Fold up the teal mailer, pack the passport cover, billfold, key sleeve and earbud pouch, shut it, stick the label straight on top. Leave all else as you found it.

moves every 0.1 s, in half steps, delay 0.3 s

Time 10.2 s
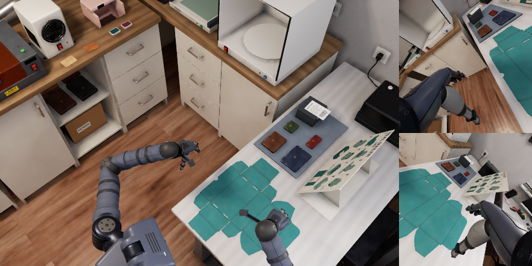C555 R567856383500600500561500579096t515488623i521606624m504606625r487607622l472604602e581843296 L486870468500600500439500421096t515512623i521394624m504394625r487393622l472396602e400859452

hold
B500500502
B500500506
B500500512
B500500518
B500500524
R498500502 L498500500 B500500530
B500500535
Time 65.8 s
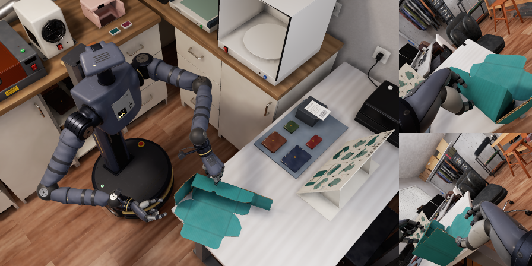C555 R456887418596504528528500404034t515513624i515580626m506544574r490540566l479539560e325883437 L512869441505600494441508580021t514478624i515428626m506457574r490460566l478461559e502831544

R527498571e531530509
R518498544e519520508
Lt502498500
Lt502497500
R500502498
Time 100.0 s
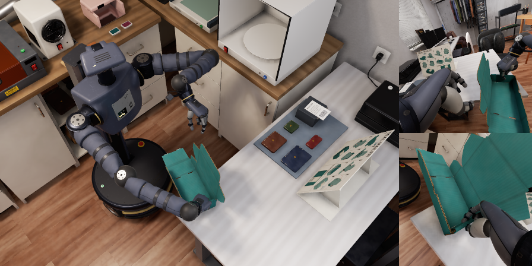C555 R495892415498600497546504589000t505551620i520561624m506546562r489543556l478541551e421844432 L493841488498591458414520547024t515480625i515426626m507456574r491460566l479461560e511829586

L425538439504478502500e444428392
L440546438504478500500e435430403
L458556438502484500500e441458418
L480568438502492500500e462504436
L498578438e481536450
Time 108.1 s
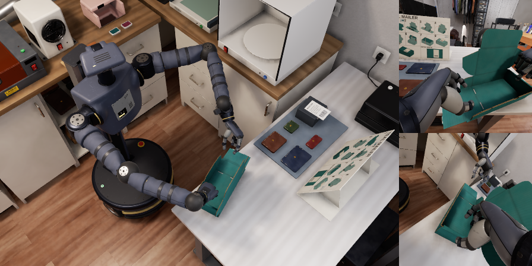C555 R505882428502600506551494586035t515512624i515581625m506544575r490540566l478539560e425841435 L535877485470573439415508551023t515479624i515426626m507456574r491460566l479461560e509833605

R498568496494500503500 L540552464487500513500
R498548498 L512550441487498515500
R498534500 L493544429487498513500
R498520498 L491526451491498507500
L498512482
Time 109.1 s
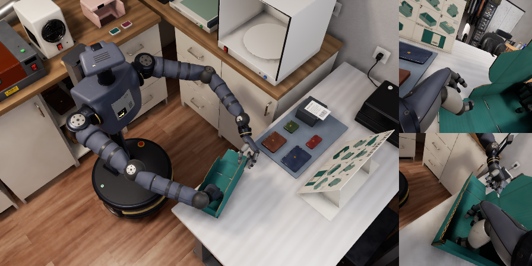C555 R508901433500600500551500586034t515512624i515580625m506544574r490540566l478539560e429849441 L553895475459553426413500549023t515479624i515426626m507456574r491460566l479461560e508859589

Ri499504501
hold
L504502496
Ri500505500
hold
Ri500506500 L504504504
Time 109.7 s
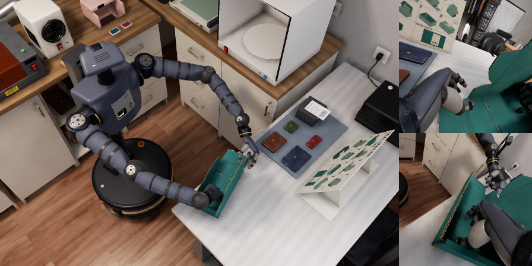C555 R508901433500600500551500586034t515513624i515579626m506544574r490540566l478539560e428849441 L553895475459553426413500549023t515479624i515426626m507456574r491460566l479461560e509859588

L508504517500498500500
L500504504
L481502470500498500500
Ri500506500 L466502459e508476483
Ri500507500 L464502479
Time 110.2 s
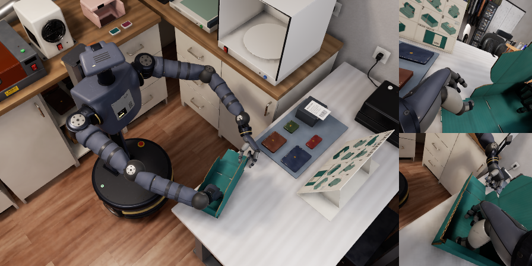C555 R508901433500600500551500586034t515513624i515580626m506544574r490540566l478539560e428849441 L554895477460553425412500548023t515479624i515426626m507456574r491460566l479461560e508859590

Ri499507500 L460504500
L453504506
Ri499507500 L446502497
Rt499499500 L443502487
L444504475i500502499
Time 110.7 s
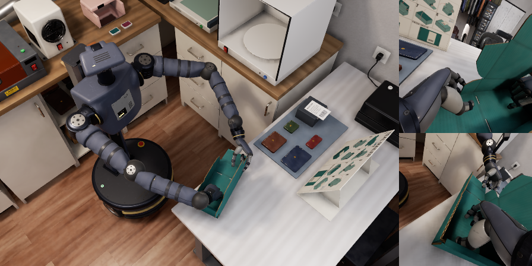C555 R508901432500600500551500586034t515513624i515580625m506544574r490540566l478539560e428849441 L543895472460553425412501547023t515479624i515426626m507456574r491460566l479461560e510853590

L455504464502498502500
Ri499508500 L464504452502490502500
Rt500498500 L475504441502478500500
L494504437502472498500i500501500
L510504439502470498500e467474404
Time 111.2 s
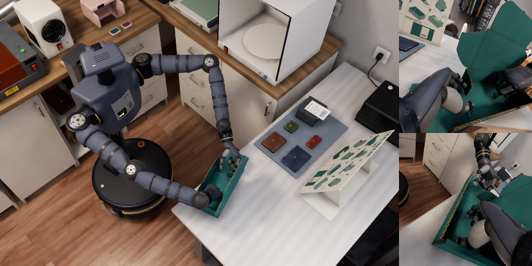C555 R508901433500600500551500586034t515513624i515580625m506544574r490540566l478539560e428849441 L529895466461552424411500546023t515479624i515427625m507456574r491460566l479461560e512830581

L514504453502478500500e478496438
L508506475i500499501e489500471
Ri500508501 L500504504500498500500i500498501e501498506
Rt500497500 L493504535e511496531
Ri500509501 L495502554i500498500e515492550
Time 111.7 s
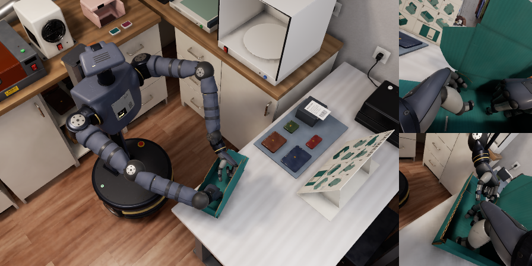C555 R508901433500600500551500586034t515513624i515581625m506544574r490540566l478539560e429849441 L529895453479553418403500525022t515479624i515429625m507456574r491460566l479461560e504817555

Ri500509500 L501502558e517496558
L515504556
L539504556
Ri500510500 L537504558500506502500
L511504559500514502500i500501500e515530596
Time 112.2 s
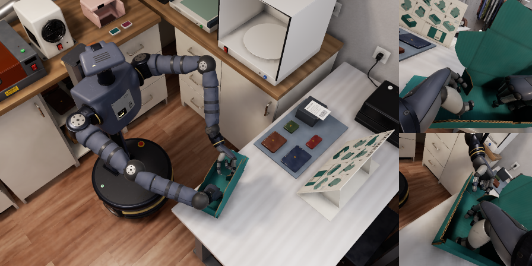C555 R508901432500600500551500586035t515512625i515580626m506544574r490540566l478539560e428849441 L528895464479553418403501525023t515479624i515426626m507456574r491460566l479461560e507816563

Ri499510500 L488504559500520500500e511538601
L482502559500520500500e503538601
Ri499511500 L481502556500522500500
L479504556500522502500
L481502530500516500500t500501500
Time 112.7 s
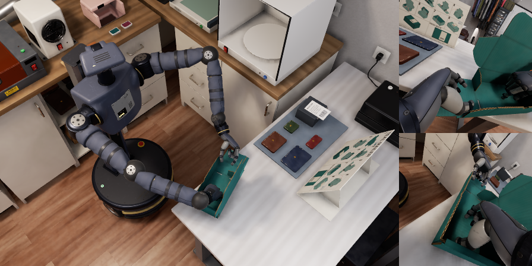C555 R508901432500600500551500586035t515512625i515580625m506544574r490540566l478539560e428849441 L531895481470553420406500535023t515479624i515427625m507456574r491460566l479461560e511822586

Rt499499499 L480502480500508500500
L487502449
L506504452
Ri499512500 L525504464
L533504465
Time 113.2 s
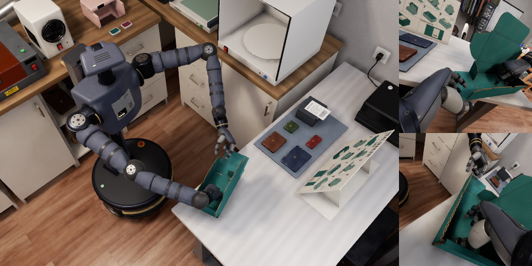C555 R508901433500600500551500586035t515512624i515580625m506544574r490540566l478539560e428849441 L524895486460553425412501548023t515480624i515427625m507456574r491460566l479461560e510831602

Rt499497500 L532502455
Ri499513499 L527502446
L517502443
L503504442t501498500
L489504443500506500500
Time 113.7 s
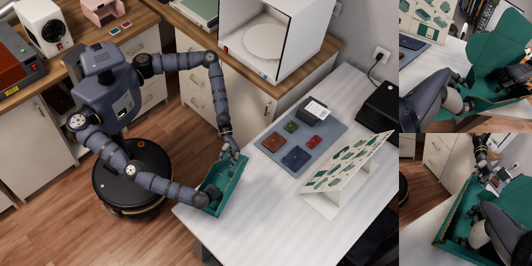C555 R508901433500600500551500586034t515513624i515580626m506544574r490540566l478539560e428849441 L530895475460553425412500548024t514481624i515427625m507456574r491460566l479461560e511835593

Rt500498500 L475502445500518500500
L468504455502524500500t501498500
Ri500510500 L461504468500526500500
L458502476498526500500t501500500i500499500
L475502488500516500500t501501500
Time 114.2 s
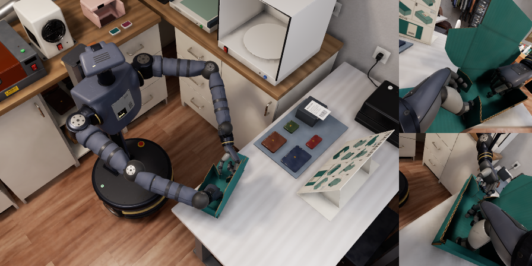C555 R508901433500600499551501586036t515512624i515583625m506544574r490540566l478539560e428849441 L527895461453553429417500556022t515479624i515427625m507456574r491460566l479461560e511843582

Ri500509500 L506502501
L543502516t501502500
Ri500509501 L567506536t500503500
Rt500499501 L560504568
Ri499508501 L539502578t499501500
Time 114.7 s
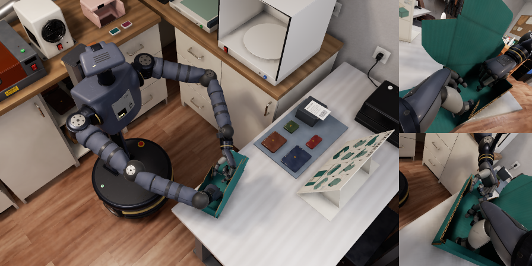C555 R508901432500600499551501586036t515512624i515583625m506544574r490540566l478539560e428849441 L522895458443553437426500567021t516478624i515427625m507456574r491460566l479461560e509856580

Rt500501500i500502500 L520502548
Rt500511499i500490499m500500498r500500498l501501498
Rt501524496i502477496m500500497r500500497
Rt502533492i503467492m500500497l501501497
Rt502523495i503474495m500500497r500500497l501500497
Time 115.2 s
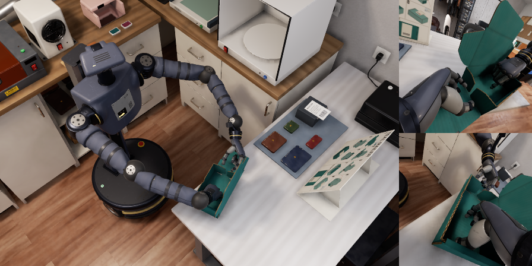C555 R508901432500600500551500586036t515512625i515583626m506544574r490540566l478539560e428849441 L532895473443553437426500567024t515480624i515426625m507456574r491460566l479461560e508861590

Rt499488502i499507502m500500503r500500502l500499502
Rt499469505i498530505m500500502r500500502l500500502
Rt498464505i497536505l500500502
Rt499469502i498534502m500500501r500500502l500500501
Rt499479499i498528500r500500501
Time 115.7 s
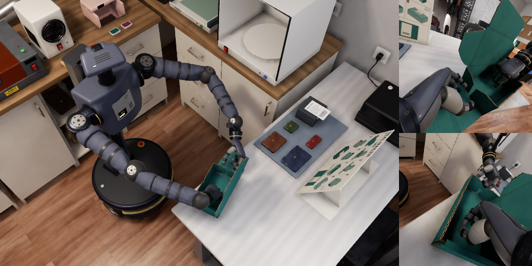C555 R508902433499600499551501586000t517536620i517558621m506543572r490540564l479539558e429850441 L532896472443553437426500567024t515480624i515426625m507456574r491460566l479461560e508861590

Ri499528499
Rt499492498i499525498
Rt498493499 L503502508499500494500t500507500i500493500
Rt499498500i500501500 L503502532498500482500
Rt498501500i500494501 L503502553497500470500t500506500
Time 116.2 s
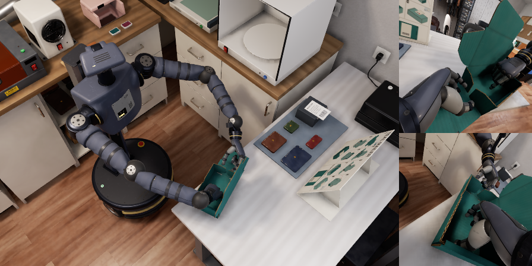C555 R508902433500600500551500586048t516504624i515592625m506543574r490540566l478539559e428849441 L532895472443553437426500567024t515480624i515426625m507456574r491460566l479461560e508861590

Rt498502500i500490502 L504502561495502465500
Rt498503500i500486502 L502502560495502465500e484498567
Rt498506500i500482502 L502506560495502465500e480500566
Rt498508500i501480502 L500508560495502465500
Rt498509500i501478501 L496510560495502467500
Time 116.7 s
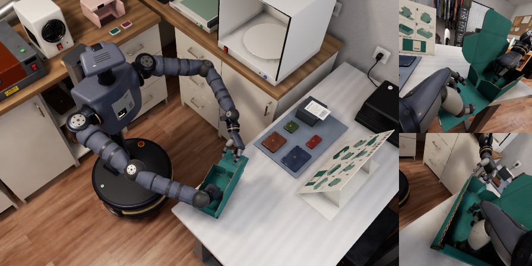C555 R508902433499600499551502586054t515502624i514600624m506543574r490540566l478539559e429849442 L533896485456563436429519567034t515487624i515420625m507456574r491460566l479461560e506861602

Rt499510501i502478501 L491512557495502467500
Rt500509501i503479500 L485514555495500465500
Rt501508500i503481499 L483516555495500465500
Ri503483499 L481520554495502467500
Rt501507500 L481522550495502467500
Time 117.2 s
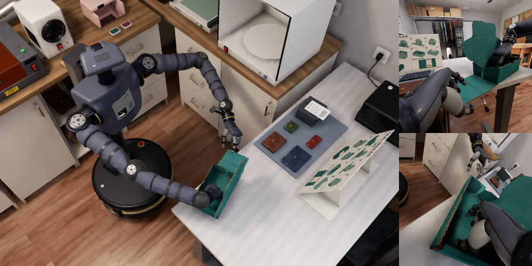C555 R509901433500600500551500586041t513509624i514586625m506543574r490540566l478539559e429849441 L533898501478571433440545566034t515487624i515420625m507456574r491460566l479461560e499863620

Rt501505500 L486524547495502465500
Rt501503500i501492499 L490530537495502465500
Ri501494500 L496546518495502465500
Rt501501500i501495500 L504558500495502465500e433598468
Ri501496500 L511562489495500465500e436594450
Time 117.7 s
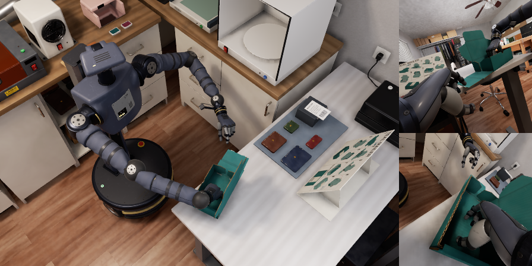C555 R509901433500600500551500586030t514515624i516576625m506543574r490540566l478539559e429849441 L529903516502571430459565564034t515487624i515420625m507456574r491460566l479461560e483874633

Rt501500500i500497500 L512554479495500471500e451576441
Rt501499500i500499500 L509534465498500484500e483544448
Rt501498500i500499500 L510514453e512518459
Ri500501500 L513506449e523508464
Rt502497501i500502501 L510490457
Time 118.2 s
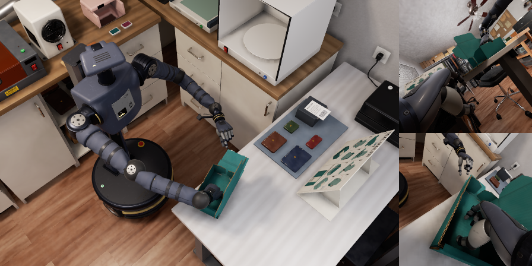C555 R509901433500600500551500586029t514516624i516576625m506543574r490540566l478539559e429849441 L531917515521564426481577561034t515487624i515420625m507456574r491460566l479461560e466898625

Rt502496501i500503501 L506460476
Ri500503501 L501434490502504500500
Rt501495500i499504501 L501426490506512501500
Rt501495500i500505501 L500428480508520503500
L499434470510528503500e569436490
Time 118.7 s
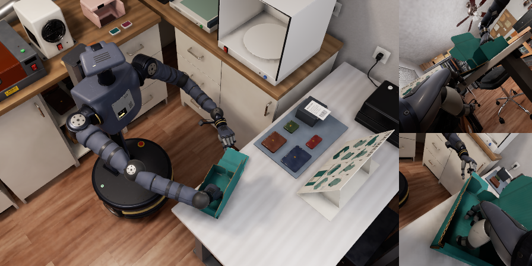C555 R508901433500600500551500586030t515515625i515577625m506543574r490540566l478539559e429849441 L533912505522564426482577561034t515487624i515420625m507456574r491460566l479461560e472899618

Rt499499500i500506501 L497440464512532503500e563448472
Rt499502500i500506500 L500448460510532501500e551466453
Ri500506500 L500456454508534501500i499499500
Ri499507500 L501462452508536501500
L499468450506536499500
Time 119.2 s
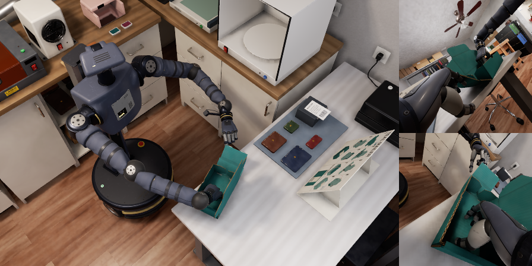C555 R508901432500600500551500586035t516510625i515578626m506543574r490540566l478539559e428849441 L531893498504570429496571570034t515487624i515420625m507456574r491460566l479461560e489882618

Ri499507500 L499474448506534499500
L497478443508534499500
Ri500508500 L494482435508532499500
Rt499502499 L490486433506526499500i500499500
L488486439506516497500
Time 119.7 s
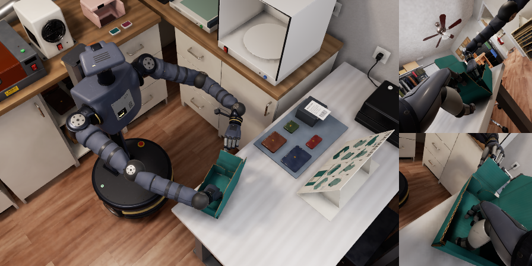C555 R508901432500600500551500586035t515511625i515579625m506543574r490540566l478539559e428849441 L530884485482575436521566572034t515487624i514420625m507456574r491460566l479461560e500877597

Ri499508500 L487494447506508497500
Ri499508500 L488514455506504497500
Rt500499500i499509500 L492536459506500497500i500496500e497496470
L497550468508498497500
Rt501499501 L500548478510498497500i500497500
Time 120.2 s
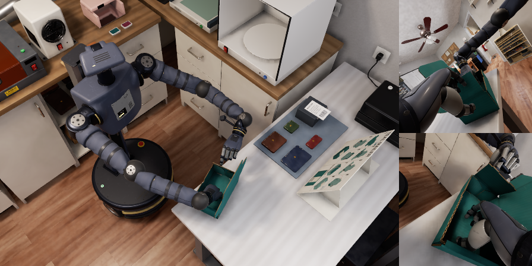C555 R508901432500600500551500586033t515513624i515580625m506543574r490540566l478539559e428849441 L526880470473579445535562570033t515487624i515422625m507456574r491460566l479461560e504870574

Ri500510501 L503530490
Rt501498501 L504512496502500498500
hold
Li500501500
hold
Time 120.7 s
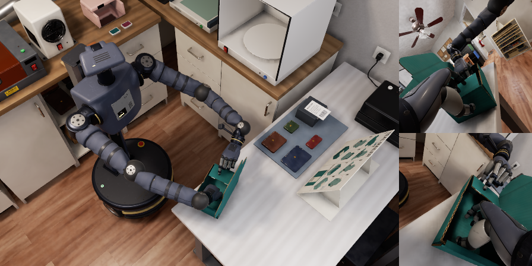C555 R508901432500600500551500586033t515514624i515580625m506543574r490540566l478539559e428849441 L524889464475583450537556574035t515487624i515418625m507456574r491460566l479461560e503870568

Ri499510500 Li500502500
Rt499500500i499511500 L502504498502500500500t500495500i500500501
L503508494508500497500i500500501
L503510490515500493500i499500500
L503510492517500494500t500496500i500499499
Rt500500499 L502510496515500493500i500498499
Rt500500499 L504508498513500493500t500497500i500498500
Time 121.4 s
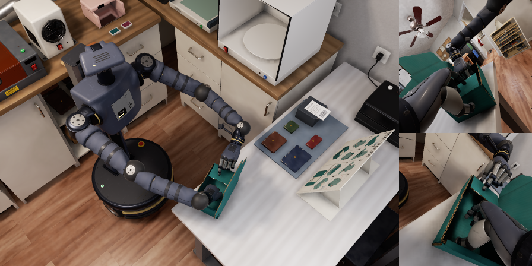C555 R508901432500600500551500586035t515512625i515580626m506543574r490540566l478539559e428849441 L524890464476584452538554575032t515484624i515418626m507456574r491460566l479461560e503869567

L504506498513500493500t500497500
L504508498515500493500t500497500
Ri500512499 L504506498515500493500t500497500
L504506500513500493500t500497500
Ri499512499 L504506500511500495500t500497500
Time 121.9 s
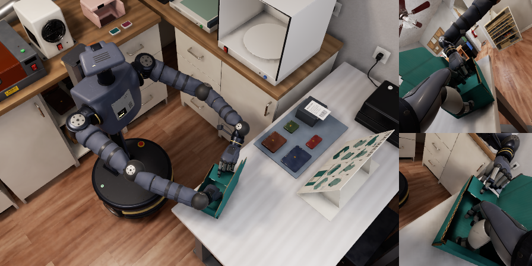C555 R508901432500600500551500586034t515513624i515580626m506543574r490540566l478539559e428849441 L525891464482591463541541582029t515480624i515416625m507456574r491460566l479461560e504865565

Rt500499501i499512500 L504504500508498497500t500497500
L504506498508500497500t500497500
Rt500499501i499512500 L504506500508500497500t500497500i500501500
L504504500508500497500t500497500i500501500
L506504501509500495500
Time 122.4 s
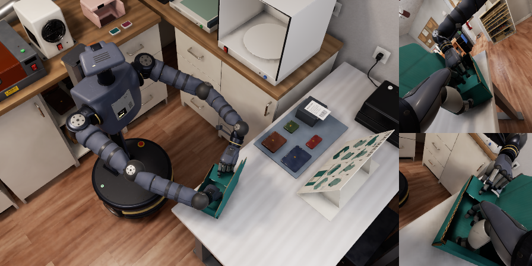C555 R508901432500600500551500586034t515513624i515581625m506543574r490540566l478539559e428849441 L525892464487596473543530585025t515475624i515415625m507456574r491460566l479461560e505861563

Rt500499500 L504506498508500497500t499497500i500501500
Ri500507500 L504506498508500497500i500501500
Lt500497500
Ri500506500 L504504500504500498500t500497500
Ri500505500
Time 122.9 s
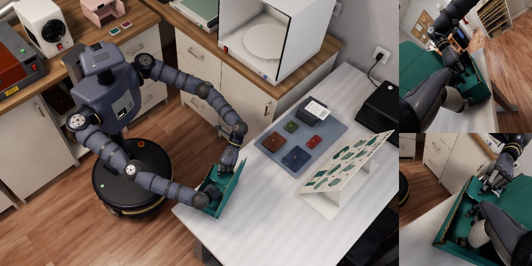C555 R508901432500600500551501586037t515512625i515585625m506543574r490540566l478539559e428849441 L525892465490598480544522587022t515471624i515413625m507456574r491460566l479461560e505859562

Ri500504500 L504504500504500498500t500498500
Lt500497500
Rt499499499i500503500 L504506498504500498500
hold
Ri500502500 Lt500501500
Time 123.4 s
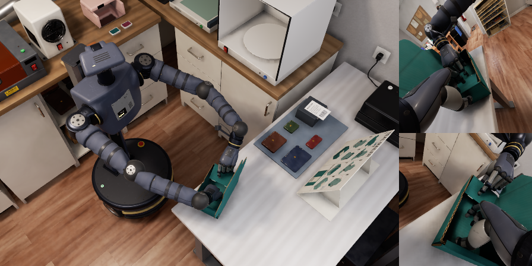C555 R508901432500600500551500586037t515512625i515584625m506543574r490540566l478539559e428849441 L525892465492598484544518588018t515468624i515412625m507456574r491460566l479461560e506857561

Rt500501500 L504504500502498500500t501495498i501510500m500500499r500500499l500500499
Ri500502500 Lm500500498l500500498
Lm500500497r499499498
Ri501501501 Lt500496499
L504502500496500502500r500499498l500500499
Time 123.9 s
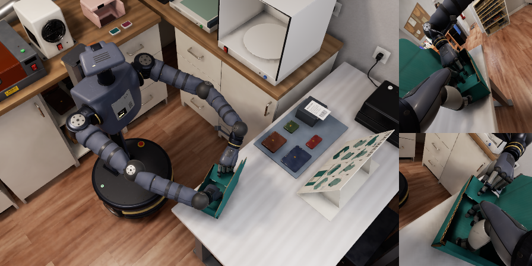C555 R508902432500600500551500586037t514511624i515584625m506543574r490540566l478539559e428849441 L525892466493599486544516588017t515466624i515412625m507456574r491460566l479461560e506857561

Rt501502501i501500501 L506498505481500508500r500500499
L508496505475500512500t500495499m500500499e501522528
Ri500499500 L506496503485500509500i500506500
Lt500495499
Li500506500
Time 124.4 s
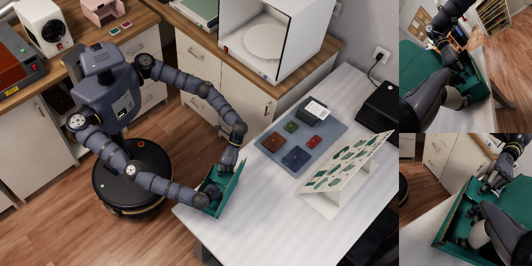C555 R508901432500600500551500586036t515512624i515583626m506543574r490540566l478539559e428849441 L526892466491598480543522587013t515464624i515416625m507456571r490459563l478461557e506859563

Ri500499500
Rt501501499 Lt501494498
hold
Rt501502499
Ri500499501
Rt500501500
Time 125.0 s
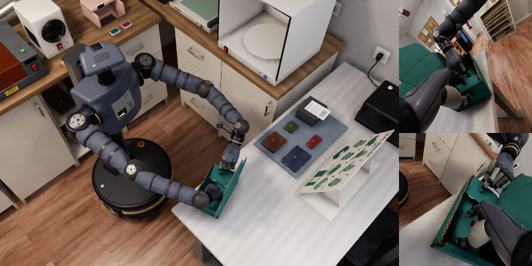C555 R508901433500600500551500586036t515512624i515582625m506543574r490540566l478539559e429849441 L526891466487596473542530586010t515463624i515418625m507456571r490459563l478461557e506860565

Ri500498501
Rt500499501 L500504498
Ri501499500
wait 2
Rt499499500 L501506494513502495500
L499508492525502488500
L497508490530500485500
